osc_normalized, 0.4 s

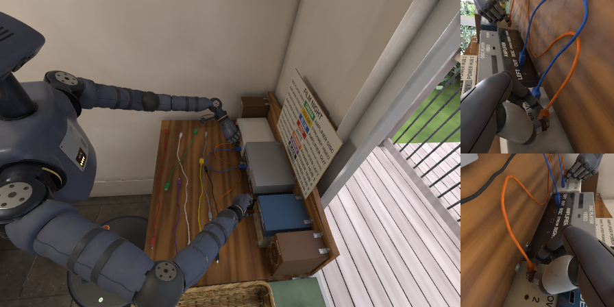R 648 -178 42, 66 -10 -75, 15 99 1, 0, tips 16 36 124, 17 57 126, 7 45 63, -10 43 56, -22 42 51. L 720 213 43, 63 -12 -77, 18 98 0, 2, tips 17 -33 124, 17 -54 125, 7 -45 63, -10 -43 56, -22 -42 51. Base. Camera 375 -559 870, 26 63 -74, 95 -29 9

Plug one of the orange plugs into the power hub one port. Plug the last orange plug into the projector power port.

[-0.048, 0.027, -0.011, 0.000, 0.000, 0.000, 0.99, -0.029, -0.236, 0.118, -0.045, 0.240, 0.138, 0.000, 0.000, 0.000, 0.000, 0.000, 0.000, 0.000, 0.000, 0.000, -0.028, 0.001, -0.012, 0.000, 0.000, 0.000, 0.96, -0.017, 0.216, 0.099, -0.044, -0.209, 0.120, 0.000, 0.000, 0.000, 0.000, 0.000, 0.000, 0.000, 0.000, 0.000, 0.000, 0.000, 0.000]
